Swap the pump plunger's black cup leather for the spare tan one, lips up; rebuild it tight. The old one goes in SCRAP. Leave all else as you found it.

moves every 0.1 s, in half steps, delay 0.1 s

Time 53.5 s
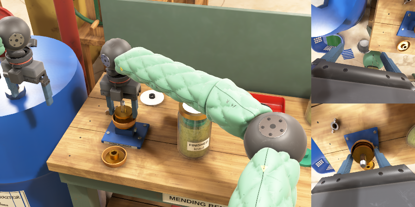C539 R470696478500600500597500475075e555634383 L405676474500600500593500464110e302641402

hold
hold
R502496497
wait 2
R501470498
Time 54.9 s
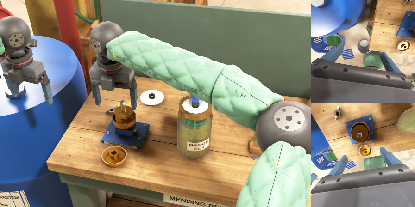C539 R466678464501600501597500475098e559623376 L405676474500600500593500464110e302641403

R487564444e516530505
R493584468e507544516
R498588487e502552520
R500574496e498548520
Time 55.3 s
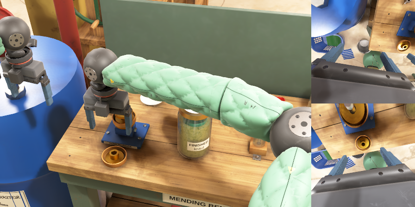C539 R463691452500600500597500475098e564626375 L405676474500600500593500464110e302641403

R502556497e494538518
R502526497
hold
hold
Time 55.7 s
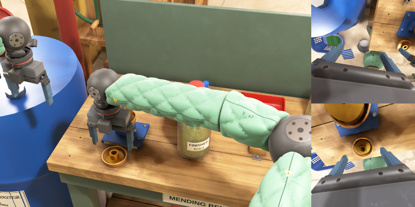C539 R463703452500600500597500475098e565632377 L405676474500600500593500464110e302641402

hold
R501524498
R498550499
R499560497
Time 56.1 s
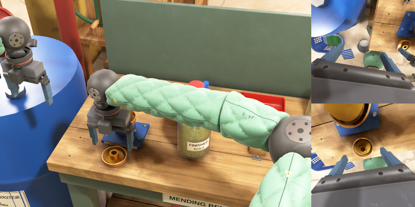C539 R463705451500600500597500475098e565633377 L405676474500600500593500464110e302641403

R499552497
R499532497
R500512496
R502502497
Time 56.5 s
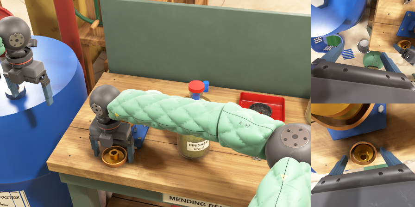C539 R463717452500600500597500475098e565639379 L405676474500600500593500464110e302641403

hold
hold
R501496498500500500470
hold
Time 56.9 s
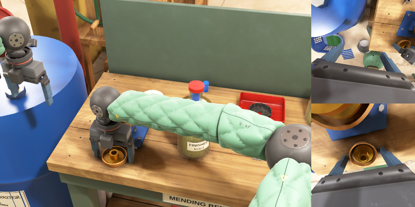C539 R463717452500600500597500475098e565639380 L405676474500600500593500464110e302641402

hold
hold
hold
hold
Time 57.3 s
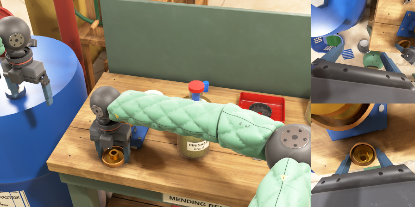C539 R463717452500600500597500475071e565639380 L405676474500600500593500464110e302641403

hold
R500468496
R500438496e490476497
R502410497e491462492
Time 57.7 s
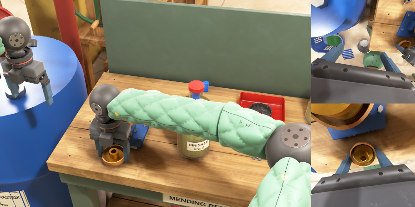C539 R463714451500600500597500475070e565639379 L405677474500600500593500464110e302641402

R501400498e488462493
R501392498
R500398500
R505402512
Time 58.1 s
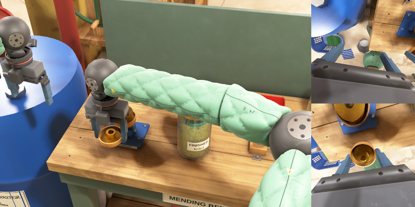C539 R463693451500600500597500475070e564628376 L405676474500600500593500464110e302641402

R509406528
R517434554e464490514
R522462578e455508525
R524482590e449522533
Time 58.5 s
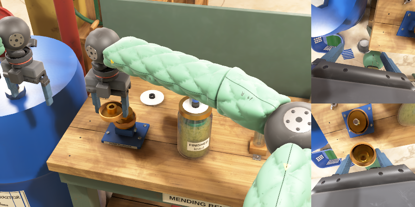C539 R465677460500600500597500475070e561622375 L405676474500600500593500464110e302641403

R525496589e447530536
R519516562
R514530536
R506522513
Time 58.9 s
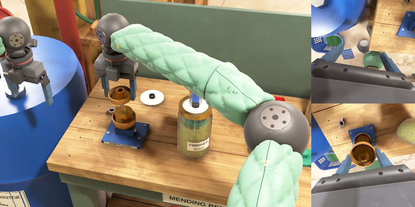C539 R469678477500600499597500475070e553625380 L405677474500600500593500464110e302641403

hold
hold
hold
R501506498
